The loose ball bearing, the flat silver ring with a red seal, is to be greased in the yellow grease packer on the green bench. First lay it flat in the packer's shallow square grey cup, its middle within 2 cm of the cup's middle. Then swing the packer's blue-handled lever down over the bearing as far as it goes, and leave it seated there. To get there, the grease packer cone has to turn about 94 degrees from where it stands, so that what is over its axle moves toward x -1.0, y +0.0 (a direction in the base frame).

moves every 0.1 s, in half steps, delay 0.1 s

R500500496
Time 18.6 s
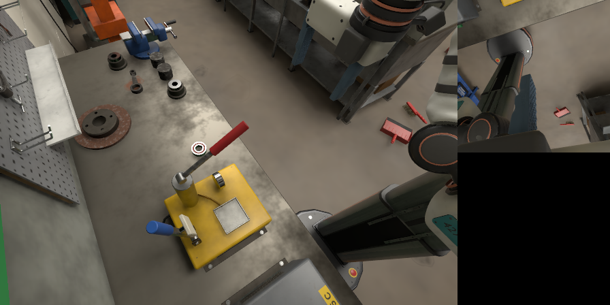C561 R549570320500600500448500585096e608537346

R498500496
R488502497498500502500
R468506497493498507500
R443510498489498511500
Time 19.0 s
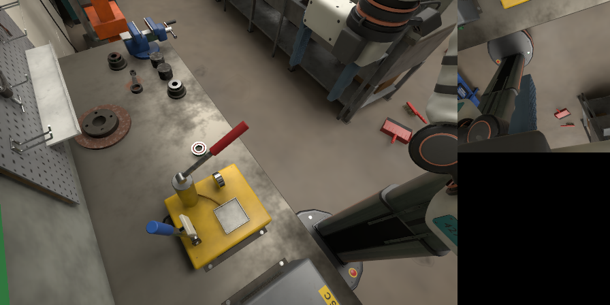C561 R545571320498600497447501585096e605538348

R422516500485498516500
R403524499482498518500
R388534503478500520500
R374546508476504524500
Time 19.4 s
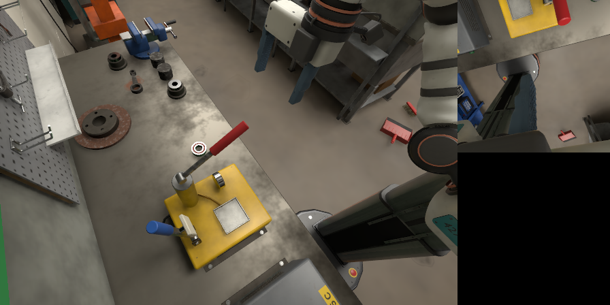C561 R525576321486597483446507584096e593545352

R365560515476508524500
R361578522476512524500
R364598531478516524500
R376620542484520524500
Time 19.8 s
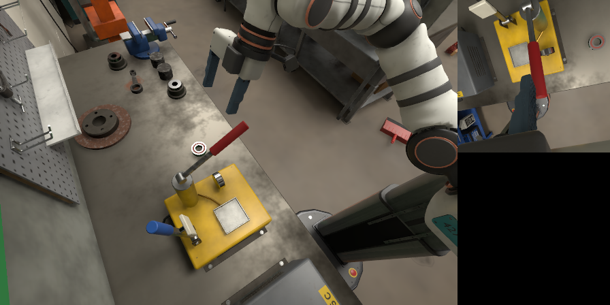C561 R495594327468589467450514586096e578563357

R390640551488522519500e455624509
R409656553492524517500e463612496
R433668557499524512500e477616494
R461674554503522510500e489610487
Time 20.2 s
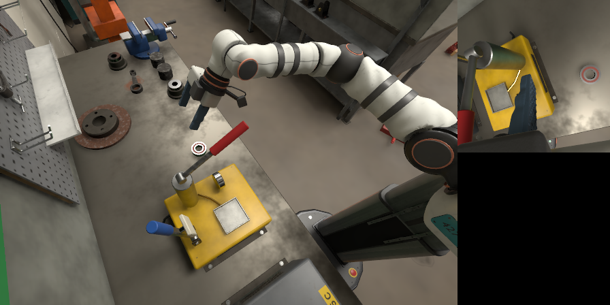C561 R476623337455582466461516591096e570583358

R485672550507520505500
R505662546510518503500
R520646538510514501500
R527622529510510499500
